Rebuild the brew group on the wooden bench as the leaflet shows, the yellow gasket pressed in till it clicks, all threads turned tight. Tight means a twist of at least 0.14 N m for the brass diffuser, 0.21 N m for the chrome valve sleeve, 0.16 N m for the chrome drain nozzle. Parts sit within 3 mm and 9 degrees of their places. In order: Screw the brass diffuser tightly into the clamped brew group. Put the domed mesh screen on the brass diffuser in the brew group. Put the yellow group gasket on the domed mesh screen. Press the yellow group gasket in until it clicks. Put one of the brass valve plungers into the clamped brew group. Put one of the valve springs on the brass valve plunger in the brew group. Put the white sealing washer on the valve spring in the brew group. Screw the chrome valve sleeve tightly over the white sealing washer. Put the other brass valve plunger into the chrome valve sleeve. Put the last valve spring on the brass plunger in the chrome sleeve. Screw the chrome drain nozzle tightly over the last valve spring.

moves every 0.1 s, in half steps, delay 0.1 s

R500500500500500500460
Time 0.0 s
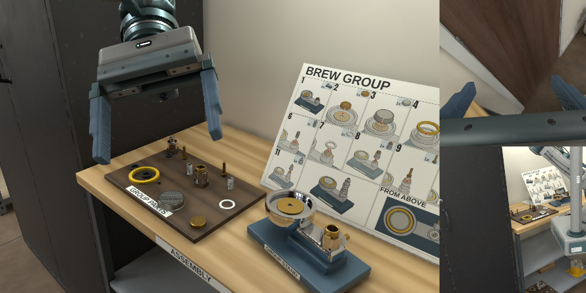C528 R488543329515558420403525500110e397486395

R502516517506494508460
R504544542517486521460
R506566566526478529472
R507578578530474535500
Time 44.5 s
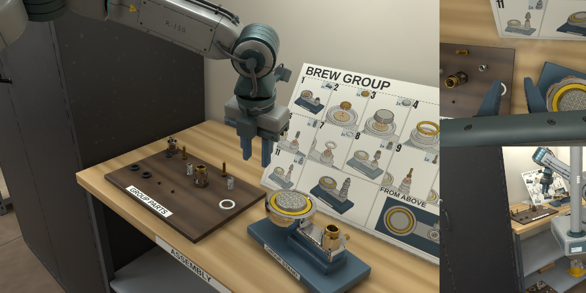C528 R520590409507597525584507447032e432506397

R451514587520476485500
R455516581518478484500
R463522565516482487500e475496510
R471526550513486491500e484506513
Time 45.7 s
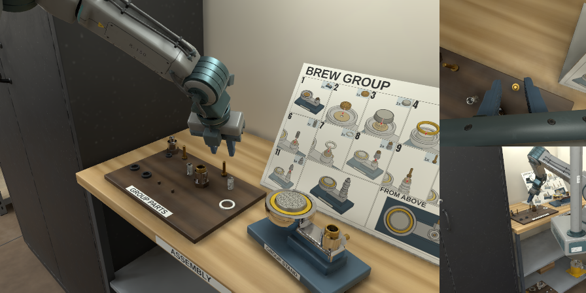C528 R504600436514587548596500471032e421503401

R502514500
R504528501
R504534501
R504528501
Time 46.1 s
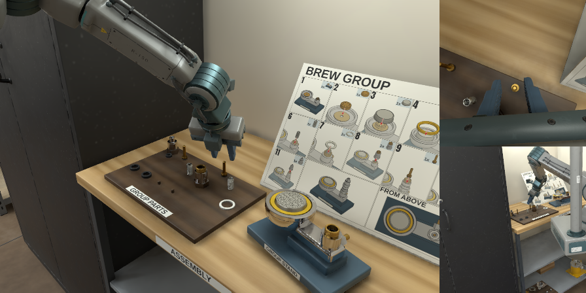C528 R505604437514587548596500471032e422505402

R502518499
hold
hold
hold
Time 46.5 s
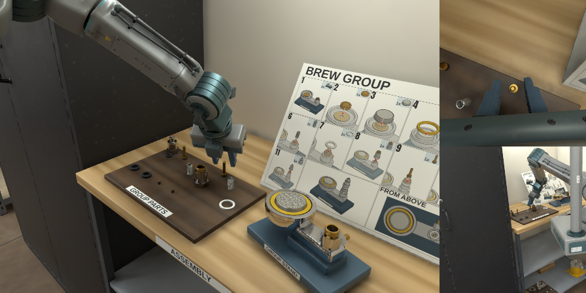C528 R505607436514587548596500471032e424507402

R500498500500500498468
hold
R500500500500500500500
R500500500
hold
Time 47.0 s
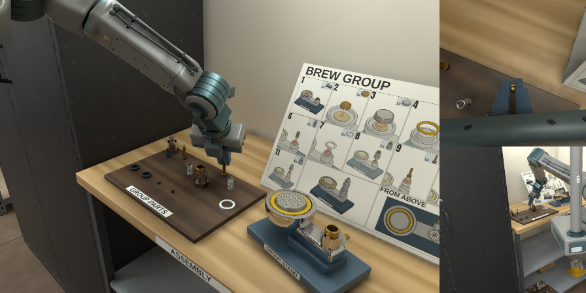C528 R505607437515587548596500471006e424507402

hold
R500476498e490492499
R501450494500502500500
R507430481500504500500
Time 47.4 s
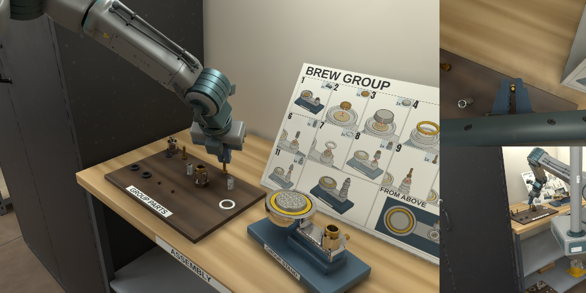C528 R505603436514587548596500471006e423507402

R517426465500508502500
R531432444498516501500e498466477
R539444427498520501500e503474478
R544458414498522501500e514480479
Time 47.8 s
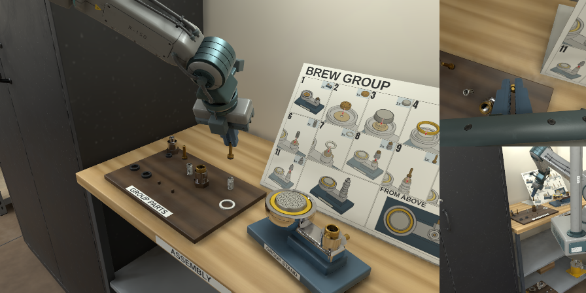C528 R510589427518587546593500463006e421498398

R551470404498526501500e524484477
R552480400498528501500e530490479
R552486400498526500500e533496477
R553488398498526500500e535500478
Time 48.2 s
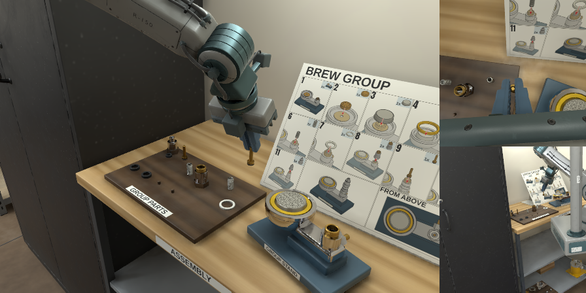C528 R521583407525588540585500447006e426495393

R553488398500528500500e537502476
R553488398500528498500e539502475
R553490398500526498500e541504475
R553490398500526498500e544506474
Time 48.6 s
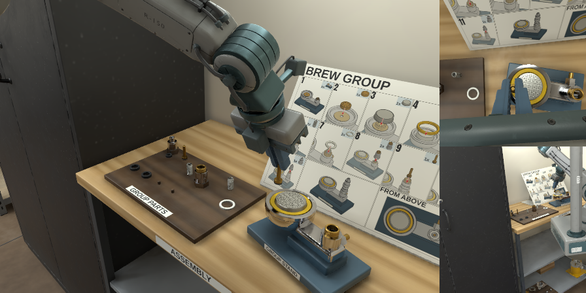C528 R532581386533588535572500431006e433495388

R551492404500526498500e542508472
R544500416500524498500e539512475
R536508431501518496500e536514478
R527520451501512496500e531516485
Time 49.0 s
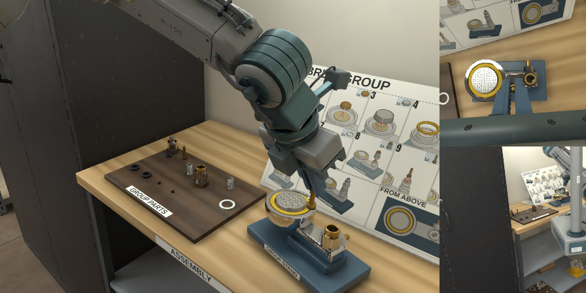C528 R542580366540587529559500419006e442497382

R516526469500508498500e523518491
R505520487
R500508498500502500500
hold
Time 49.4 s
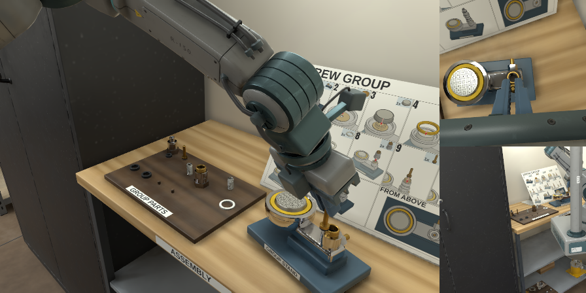C528 R545584361542587527555500416006e447500380

hold
R515500508
R525502517
R523504516
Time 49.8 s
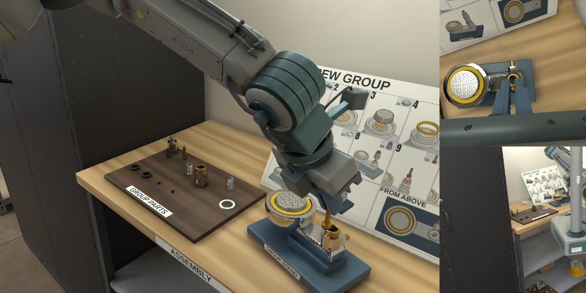C528 R547584362542587527555500416006e448500380

R514504510
R505506503
R502510500
R500516500
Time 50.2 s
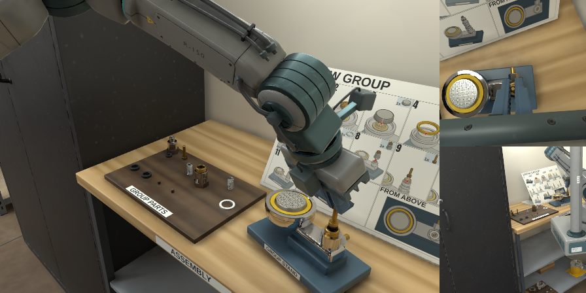C528 R550585364542587527555500416006e450503380

R500520500
R500522500
R500522500
R498522500e507516506
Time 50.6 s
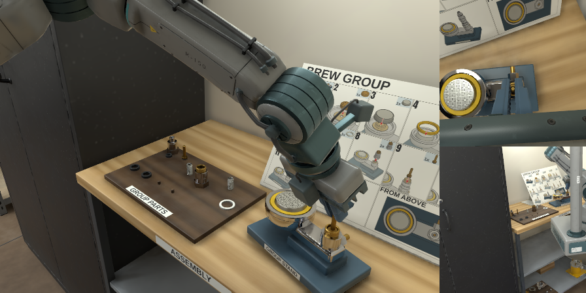C528 R550590364542587527555500416006e451504380

R498522500
R500514500
hold
hold
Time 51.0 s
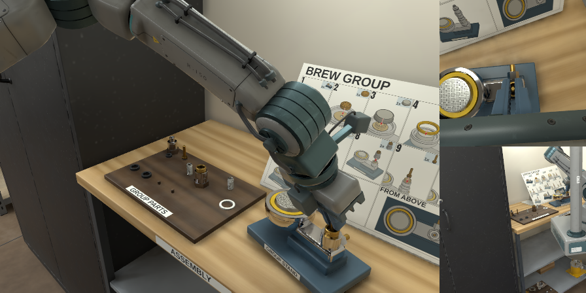C528 R550593364542587527555500416006e452507381

hold
R500500500500500500513
hold
hold
hold
